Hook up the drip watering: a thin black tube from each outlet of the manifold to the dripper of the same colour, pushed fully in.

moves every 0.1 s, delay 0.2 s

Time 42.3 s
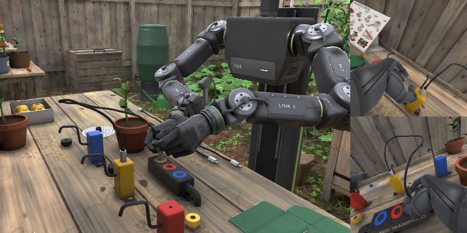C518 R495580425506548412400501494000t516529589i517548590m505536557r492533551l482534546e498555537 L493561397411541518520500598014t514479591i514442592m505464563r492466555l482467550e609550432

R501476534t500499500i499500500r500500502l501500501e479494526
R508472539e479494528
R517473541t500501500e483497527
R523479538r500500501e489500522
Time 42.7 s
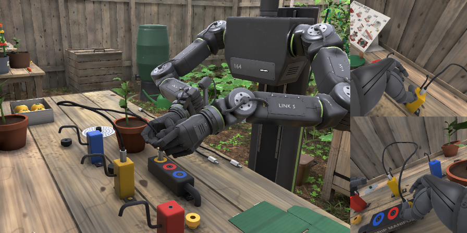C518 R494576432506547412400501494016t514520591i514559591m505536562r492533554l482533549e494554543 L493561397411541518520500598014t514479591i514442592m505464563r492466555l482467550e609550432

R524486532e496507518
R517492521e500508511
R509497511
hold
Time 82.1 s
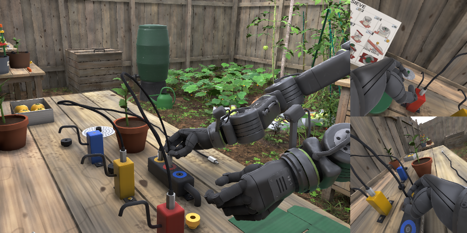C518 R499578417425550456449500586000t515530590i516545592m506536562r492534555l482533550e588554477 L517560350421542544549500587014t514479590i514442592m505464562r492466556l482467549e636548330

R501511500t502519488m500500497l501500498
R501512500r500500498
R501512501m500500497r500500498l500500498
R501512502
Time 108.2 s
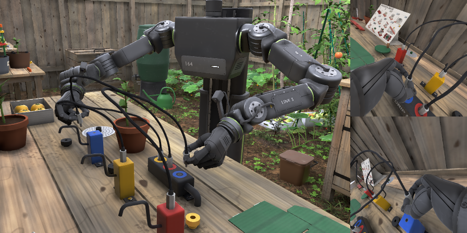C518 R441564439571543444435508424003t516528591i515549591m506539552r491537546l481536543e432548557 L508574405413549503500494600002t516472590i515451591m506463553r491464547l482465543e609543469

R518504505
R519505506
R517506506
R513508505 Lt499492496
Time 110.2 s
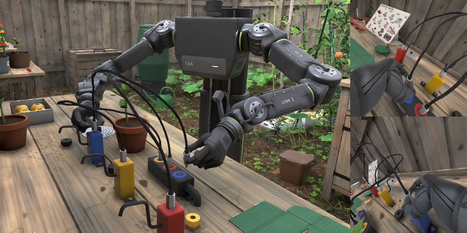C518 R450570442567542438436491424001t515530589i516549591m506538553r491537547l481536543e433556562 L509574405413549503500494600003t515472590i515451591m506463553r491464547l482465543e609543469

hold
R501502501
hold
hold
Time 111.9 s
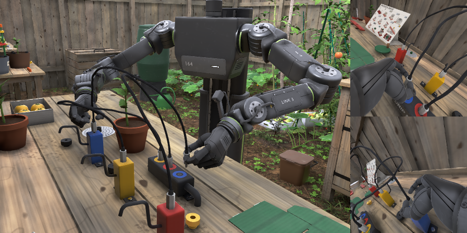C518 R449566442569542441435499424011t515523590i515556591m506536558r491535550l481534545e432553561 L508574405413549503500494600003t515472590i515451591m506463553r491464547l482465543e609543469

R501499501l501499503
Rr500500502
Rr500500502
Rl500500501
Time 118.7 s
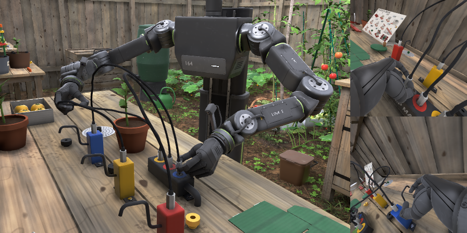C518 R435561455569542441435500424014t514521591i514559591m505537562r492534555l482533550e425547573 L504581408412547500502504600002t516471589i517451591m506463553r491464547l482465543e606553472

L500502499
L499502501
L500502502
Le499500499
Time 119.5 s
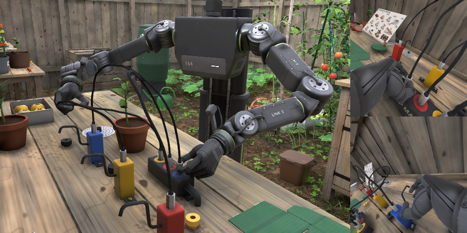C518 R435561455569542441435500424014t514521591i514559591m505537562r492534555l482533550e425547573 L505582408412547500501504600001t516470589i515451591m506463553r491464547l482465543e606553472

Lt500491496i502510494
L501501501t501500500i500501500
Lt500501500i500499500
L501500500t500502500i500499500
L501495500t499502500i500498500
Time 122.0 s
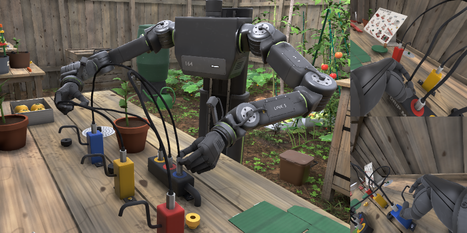C518 R435561455569542441435500424014t514521591i514559591m505537562r492534555l482533550e425547573 L505577407412548500501500600000t515471591i516455592m506463562r492466556l482467550e607549471

L499510501t503479486i505519485
L499511502t502480487m500500497l501500498
L500511502t502480488i504518486m500500497r500500498l501500498
L502512501i504518487r500500498
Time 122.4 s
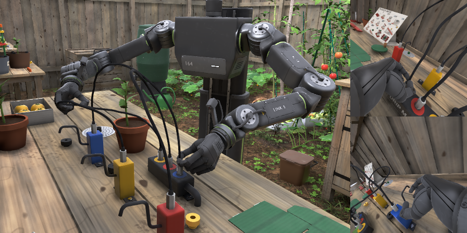C518 R435560455569542441435500424014t514521591i514559591m505537562r492534555l482533550e425547573 L505578408412547500501501600000t516469589i516456590m506463559r492466553l483467548e606550471

L503512499t502481489m500500497r500500498l500500498
hold
L501508498m500500498r500500498l500500498
L500508499m500500498r500500498
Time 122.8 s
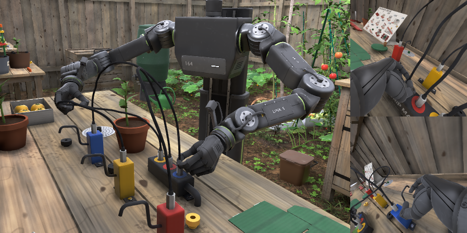C518 R435561455569542441435500424014t514521591i514559591m505537562r492534555l482533550e425547573 L505580408412547500501501600000t516469589i516456590m506463556r492467551l483467546e606551471

hold
L500509500
L501508500m500499499r500499499l500499499
hold
hold
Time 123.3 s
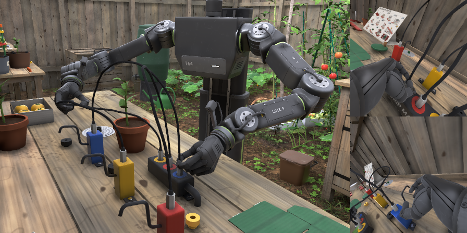C518 R435560455569542441435500424014t514521591i514559591m505537562r492534555l482533550e425547573 L505580408412547500501501600000t516469589i516456590m506463554r492467549l482467544e606551471

hold
Lr500499499l500499499
hold
hold
hold
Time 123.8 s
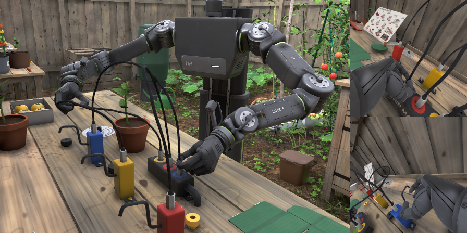C518 R435560455569542441435500424014t514521591i514559591m505537562r492534555l482533550e425547573 L505580408412547500501501600000t516469589i516456590m506462553r492466548l482466543e606551471

R497497505t500496500i500504500 L501506500t502482491i504518489r499499500
R492494511500501500500t499490500i499509500 L501503500t500491501i501508500m500501502r499500501l500500502
R490490518500502500500t499485504i499514504 L500501500t498511510i497486510m500502506r500501505l500501503e500498499
R490487523500504500500t499484509i499514510 L500499501t497524511i496471510m499500507r500503505l500501505e500497499
R492485529500505500500t500489509 L504495500t496532508i497464507m500500505r500501506l500501503e505495500
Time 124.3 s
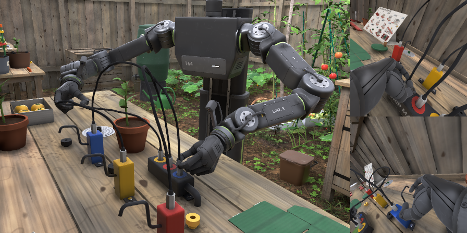C518 R434560456569542441435500424020t514517591i514563591m505537562r492534555l482533550e424547574 L505580408412547500501501600000t516470590i516456591m506462553r491465548l482465543e606551471

R495483534500506500500t500494506i500506506 L515490501i498477502m500500504e513491501
R499481538500507500500i500502502 L529485502t499511500i499491500r500499503l500500501e524485503
R502481538500507500500 L539481502t500502500l500500501e532478504
R503482537500506500500 L545476501500500501500l500500501e537471506
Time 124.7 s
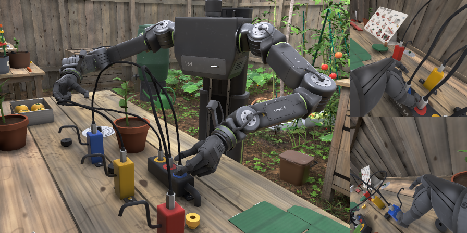C518 R430555464565542437430500428043t513501600i513577601m505537562r492534555l482533550e421544584 L506579407412548500501500600043t512498601i513422602m505463561r492467554l482467547e608549471

R503483536500506500500 L548471501l500500501
R503484534500505500500 L549467501l501500501
R503484532500505500500 L548465502l501501502
R502486528 L543468502l501500501
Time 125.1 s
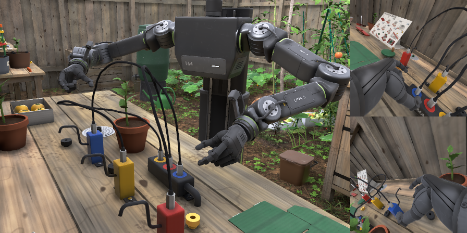C518 R431549477560542432425500434044t513501601i513578602m505537562r492534555l482533550e420540597 L520572407412547500500500600046t512500601i512421602m505464562r492466556l481467548e620541473

R501489523500503500500 L535473502l500500501
R500494515 L522483501
hold
hold
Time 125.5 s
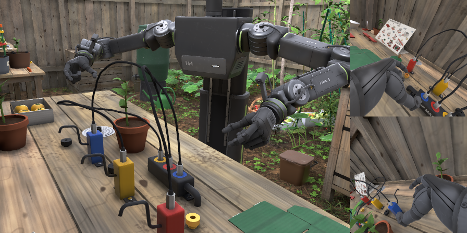C518 R431544486556543429422500438044t513501601i513578602m505537562r492534555l482533550e420535607 L535561408412547500500500600045t512500601i512421602m505464562r492466556l482467550e631529478

L501499501
hold
hold
hold
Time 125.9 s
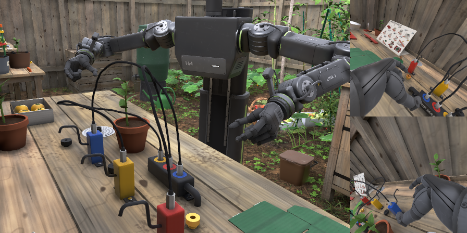C518 R431544488555543428421500439044t513501601i513578602m505537562r492534555l482533550e420534609 L537559408412547500500500600045t512500601i512421602m505464562r492466556l482467550e633527479

hold
hold
hold
hold
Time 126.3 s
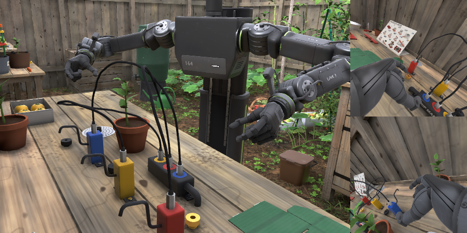C518 R431544488556543429421500439044t513501601i513578602m505537562r492534555l482533550e420534609 L538559408412547500500500600045t512500601i512421602m505464562r492466556l482467550e633526479

hold
hold
hold
hold
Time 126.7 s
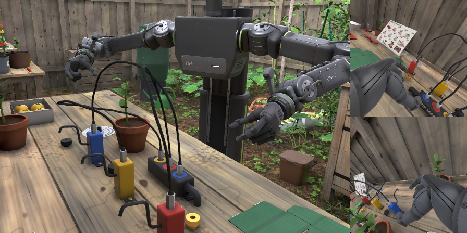C518 R431544488556543429421500439044t513501601i513578602m505537562r492534555l482533550e420534609 L538559408412547500500500600045t512500601i512421602m505464562r492466556l482467550e633526479

done
